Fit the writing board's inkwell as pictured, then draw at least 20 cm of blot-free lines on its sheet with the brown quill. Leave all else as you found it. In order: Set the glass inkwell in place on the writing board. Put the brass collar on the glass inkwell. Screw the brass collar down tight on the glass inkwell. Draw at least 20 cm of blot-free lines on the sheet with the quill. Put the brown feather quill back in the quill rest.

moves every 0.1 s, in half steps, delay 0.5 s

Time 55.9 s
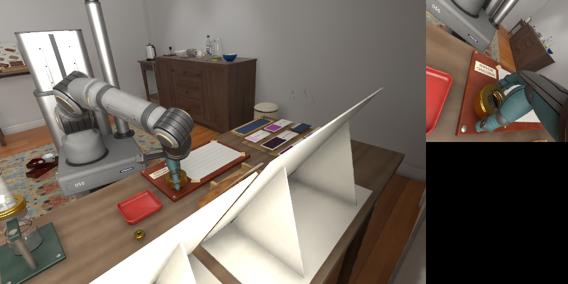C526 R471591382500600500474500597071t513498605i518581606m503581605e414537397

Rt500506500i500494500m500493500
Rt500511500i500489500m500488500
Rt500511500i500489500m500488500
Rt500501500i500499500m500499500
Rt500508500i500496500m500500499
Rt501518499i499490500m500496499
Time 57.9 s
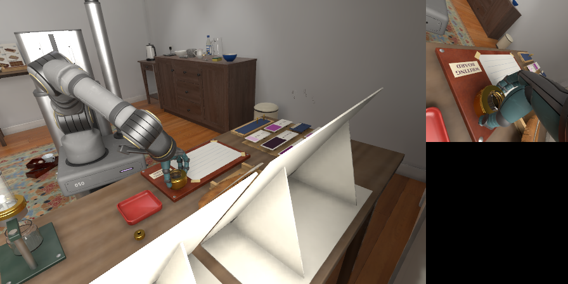C526 R471591382500600500559500581052t513506605i518570605m503570605e396517403

R498504500498590498500
R498502502500580500500
R500502502500574500500
R500502502500572500500t504524496i498483498m500490498
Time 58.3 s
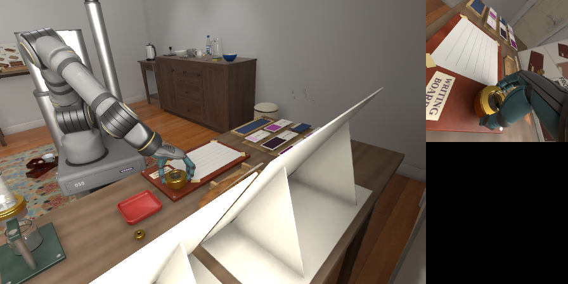C526 R471591382499600500600501506052t511506604i518571605m504571605e390506419

R500502502498570500500
R502502502498572500500
R502502500498572502500
R502502500496570502500
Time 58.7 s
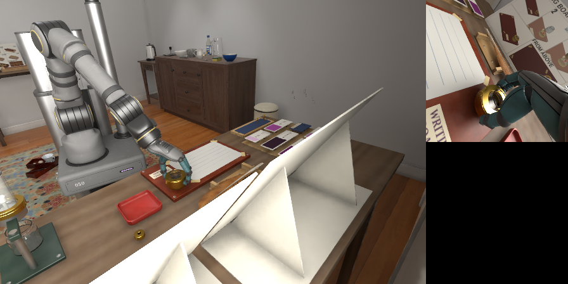C526 R470591382500600501589500455052t512508604i519572605m504572605e391504429

R502502500496568502500
R502502500496568502500
R502502500498568502500
R502502500498568502500
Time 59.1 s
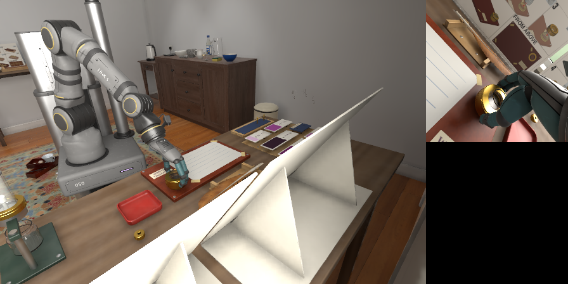C526 R470591382501600502564501423052t513508604i517573605m503573605e394504434

R502502500498568502500
R502502500498568502500t501523497
R502502500498566502500
R502502500498568502500
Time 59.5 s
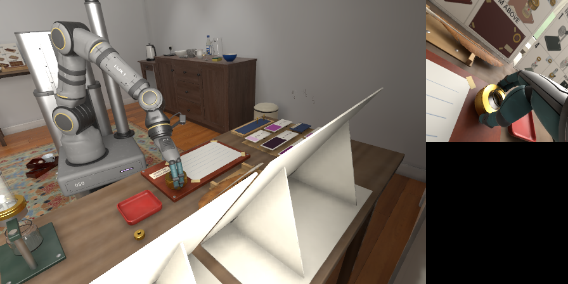C526 R470591382501600501530501405052t514508604i517573605m503572605e400506436

R500502500500568502500
R500502502500568502500
R500502502500568500500t505524497
R500502502500568500500
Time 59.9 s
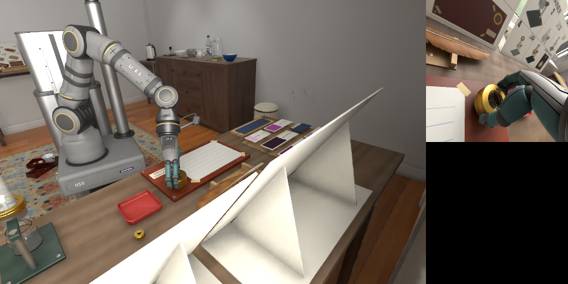C526 R471591382501600501492501400052t512508604i517572605m503572605e407509437

R498502502500568500500t509524497
R498502500500488500500t513523497
hold
Rt516523497
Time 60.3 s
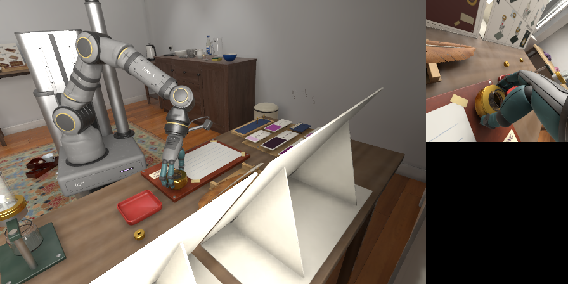C526 R471591382500600500456500410052t509508604i518572605m504572605e416514436

hold
hold
R500502498500502500500
R500502498500502500500
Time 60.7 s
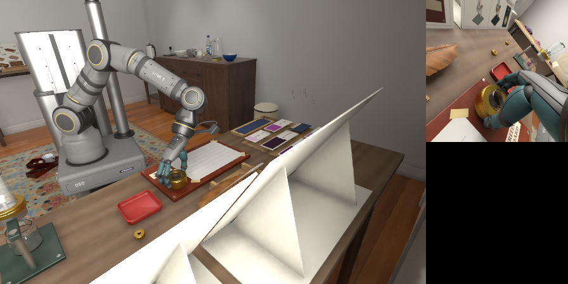C526 R471591382501600500440500420051t506509604i519572605m504572605e417516436

hold
hold
R500502498500500500500
hold
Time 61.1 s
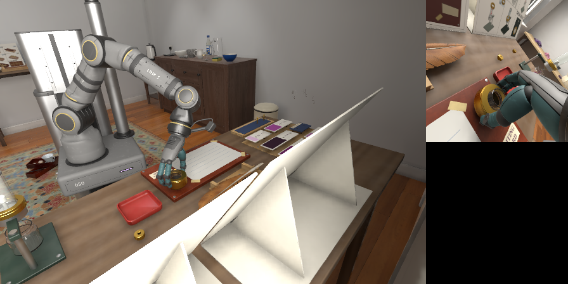C526 R470591382501600500448501415051t511508605i518572605m503571605e416515436

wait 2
R502502498500504500500t508521497i498485499m500493499
R504502498498506500500t504509500i499494500m500497500
Rt500499500i500501500m500501500
R504500498i500501500
R504484498t501498500i500501500m500501500
R508466499500496500500t501498500i500502500m500502500
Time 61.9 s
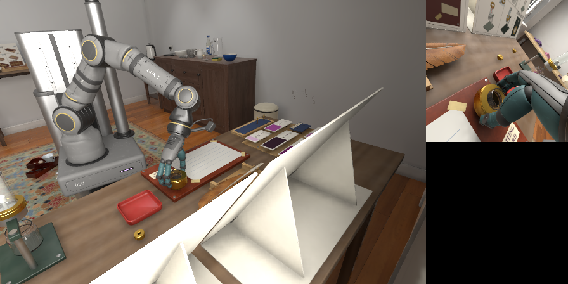C526 R470591382501600501448501415051t512508605i518572605m503571605e416515436

R528450501500478496500t501495500i500504500m500504500
R553446505499456492500t501492500i500508500m501508500
R585456506497430488500i499505500m501507500
R609470507496412484500i499502500m501503500
